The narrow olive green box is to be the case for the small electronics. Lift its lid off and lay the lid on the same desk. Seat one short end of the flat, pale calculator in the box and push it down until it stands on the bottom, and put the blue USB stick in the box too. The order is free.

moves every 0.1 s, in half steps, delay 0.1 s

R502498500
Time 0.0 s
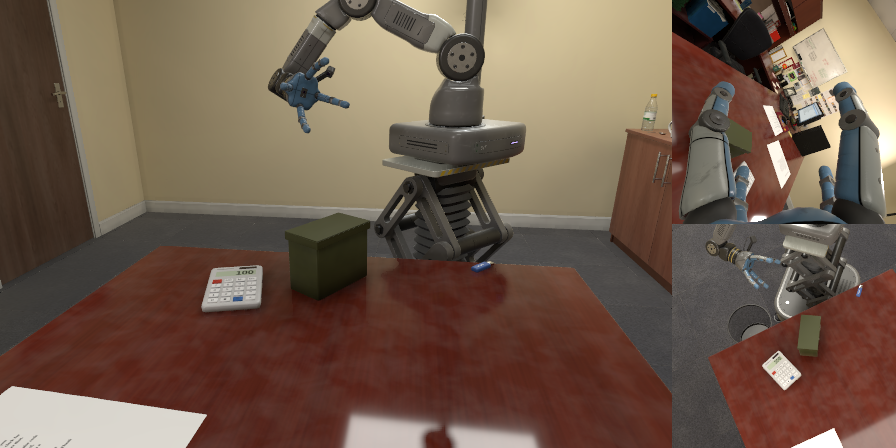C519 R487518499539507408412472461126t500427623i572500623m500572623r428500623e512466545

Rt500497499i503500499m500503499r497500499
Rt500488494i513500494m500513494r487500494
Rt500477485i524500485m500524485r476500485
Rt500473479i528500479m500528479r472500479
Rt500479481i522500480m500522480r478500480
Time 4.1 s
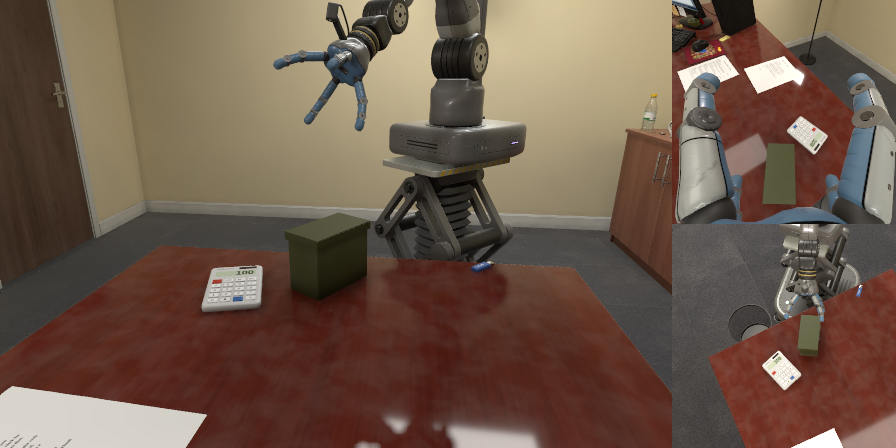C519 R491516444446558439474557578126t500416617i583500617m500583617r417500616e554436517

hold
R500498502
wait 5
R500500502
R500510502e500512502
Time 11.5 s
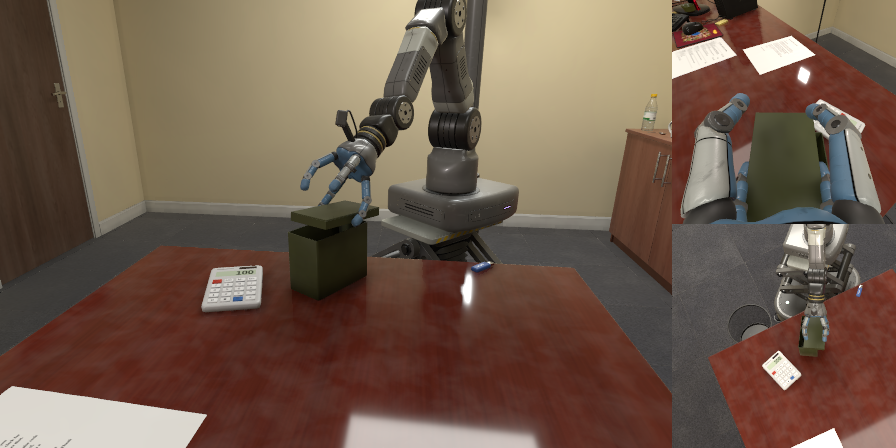C519 R498555432447553434472562573107t500443627i541500628m500564624r436500624e555479510

R551536430497498496500
R538570442502502500500
R528590456506504501500
R522596469508504501500
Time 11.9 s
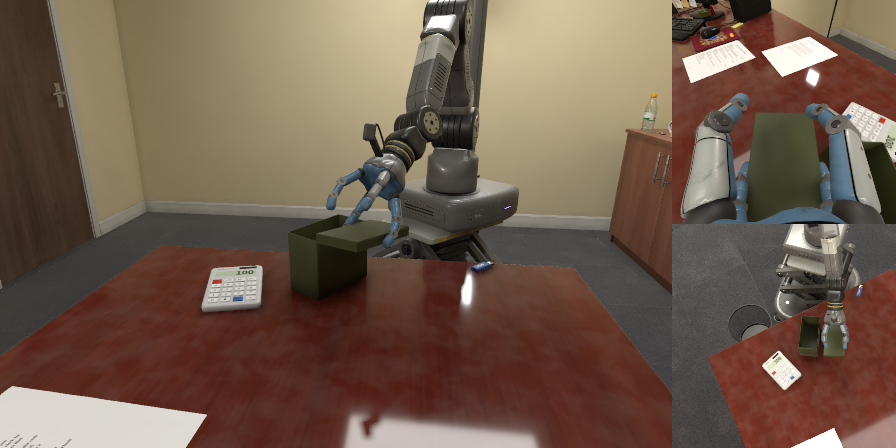C519 R508566418447553434473563573107t500443627i541500628m500564624r436500624e555487497

R519588479508504501500
R516576486
R511564492504502499500
R506548497
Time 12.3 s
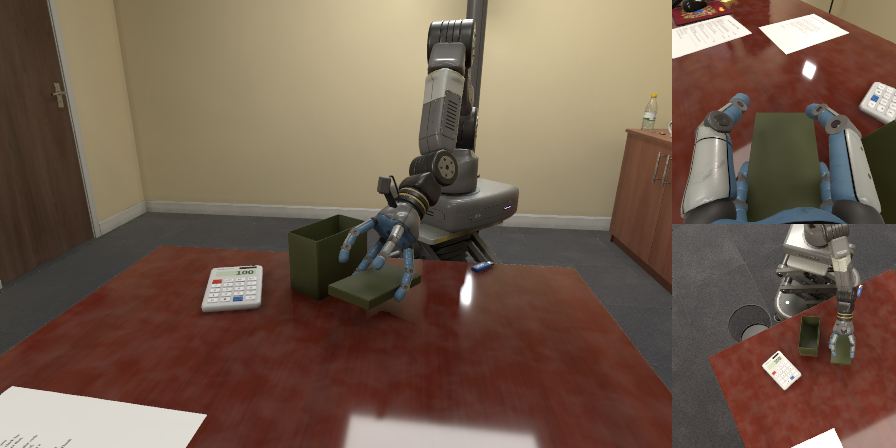C519 R511582414445556438474559576107t500443627i541500628m500564624r436500624e555496487

R502526500502500500500
hold
hold
hold
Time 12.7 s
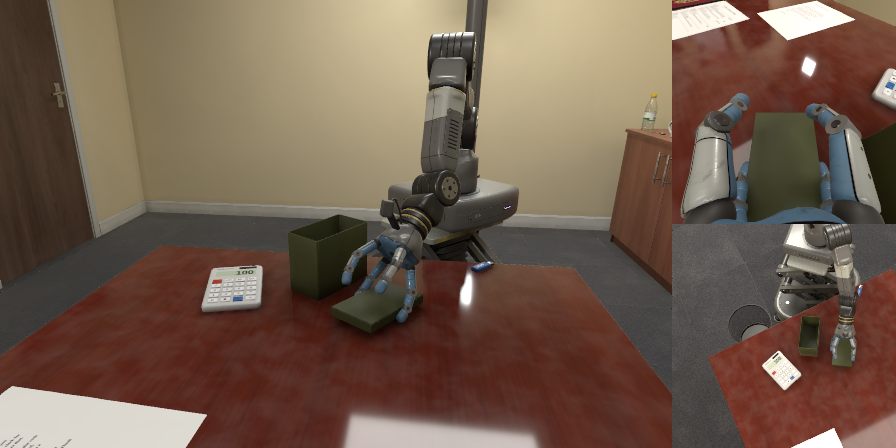C519 R512589413445557439475558578107t500443627i541500628m500564624r436500624e554500484

hold
hold
hold
R498496502
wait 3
R500500500
R500504500
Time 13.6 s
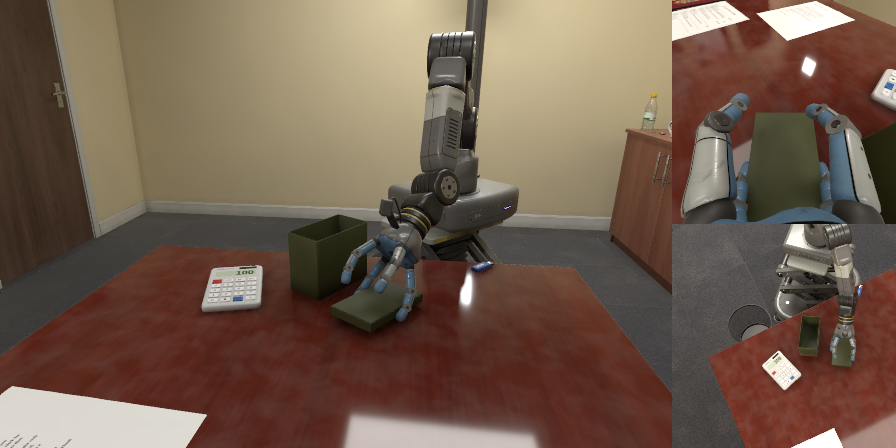C519 R511589413445557439475558578107t500443627i541500628m500564624r436500624e554500484

R500508502
R500510502
R500498502
hold
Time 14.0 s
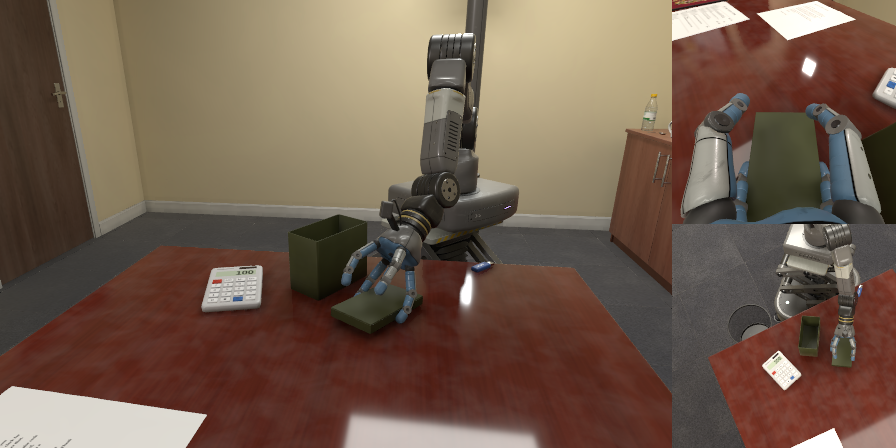C519 R512590413445557439475558577108t500443627i541500628m500564624r437500624e554501483

hold
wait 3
R500496502
R500494502t500499500r522500503
Rt500497500i507500500m500483503r516500503
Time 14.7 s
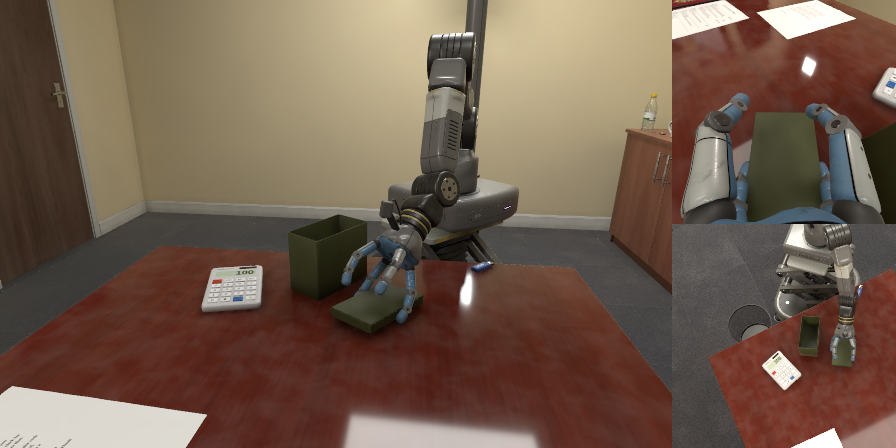C519 R512590413445557439475558578107t500443627i541500628m500564624r436500624e554501484

Rt500493498i518500498m500495501r505500501
Rt500491496i525500495m500502499r497500499
Rt500492497i521500496m500503499r497500499
Rt500495498r498500499
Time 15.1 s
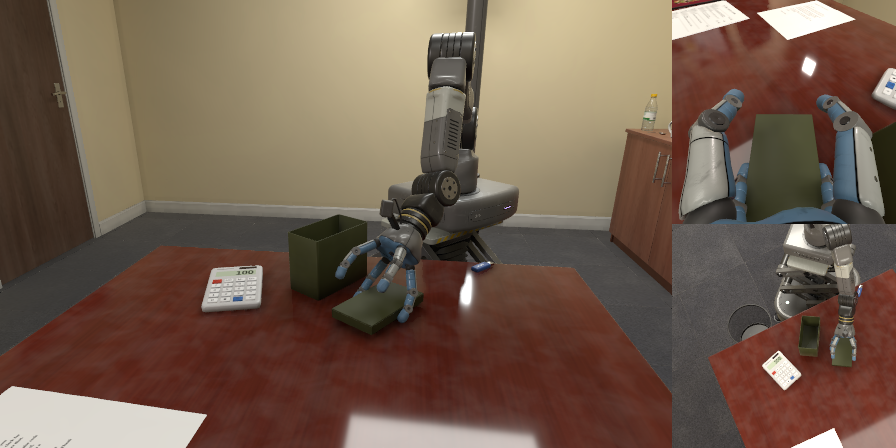C519 R512590413445557439475558578118t500436624i558500626m500567623r433500623e554500484

Ri506500498
hold
Rt500496500i505500499m500504500r496500500
R498494500t500494499i507500499m500506499r494500499
R498490500
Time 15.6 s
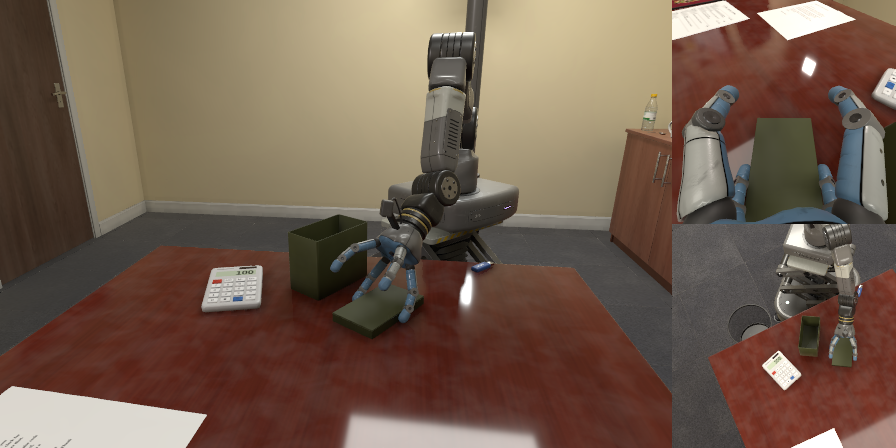C519 R512589413445557439475558578124t500432623i568500623m500569623r432500623e554500484

R500492502m500502500r495500499
Rr498500500
hold
hold
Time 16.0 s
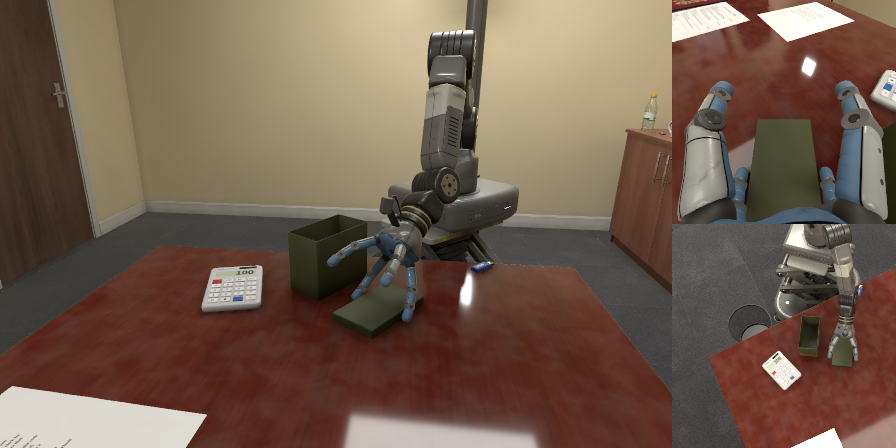C519 R512588413445557439475558578126t500427622i574500622m500574622r425500622e555500484

R500484502t500488493i511500493m500511493r490500493
R503468506t500478484i522500485m500523485r478500485
R505454507t500480486i521500486r479500486
R505442505500498498500
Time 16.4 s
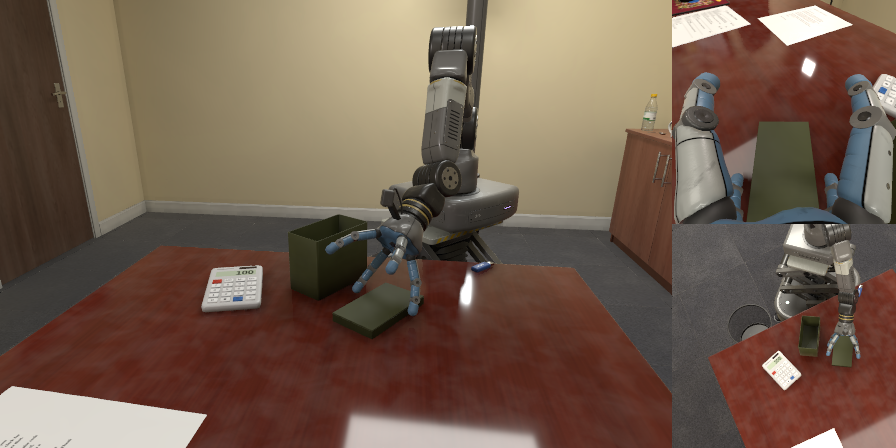C519 R512584414445557439475558578126t500412613i586500615m500587615r413500615e555497486

R504420497499494492500
R499400490498488486500t500499499
R484392488498480486500
R467396494500474488500
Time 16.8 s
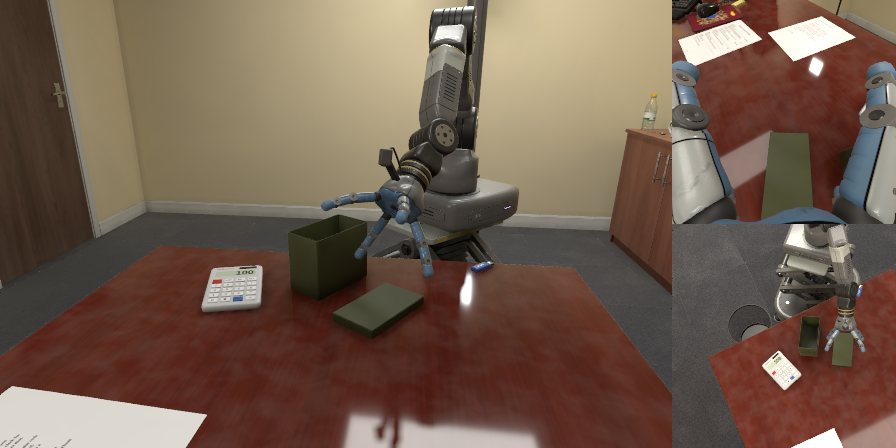C519 R513567412453560435474560575126t500405607i595500609m500596608r404500608e557488495

R439420512505472489500
R415444530509470493500
R403470542511470494500
R400490550509470495500
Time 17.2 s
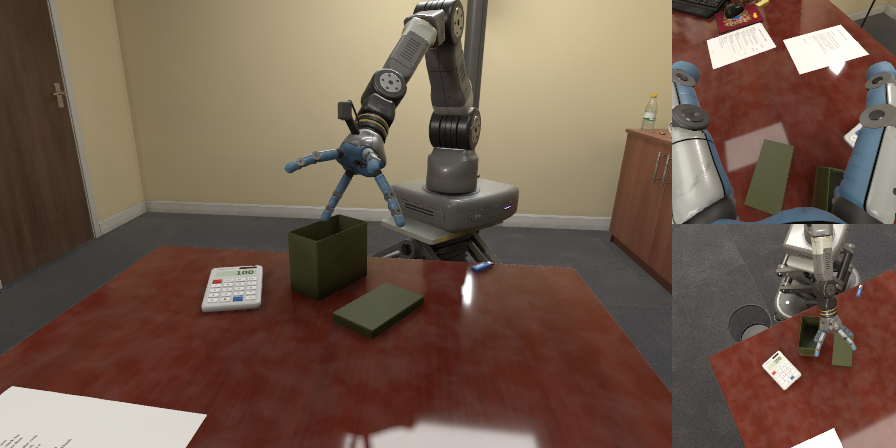C519 R496551417474567430460558571126t500405607i595500609m500596608r404500608e548484506

R402502554507472495500
R402504554506474497500
R403508556504474499500
R403512556502474500500
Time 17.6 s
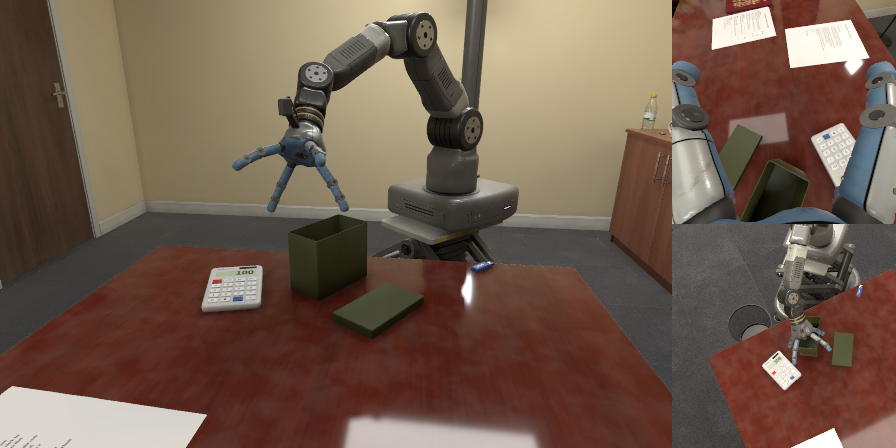C519 R476552428489570430448556564126t500405607i595500609m500596608r404500608e533492508

R405522556498476500500
R410534551494478503500
R419552541491480507500
R432570532487484510500
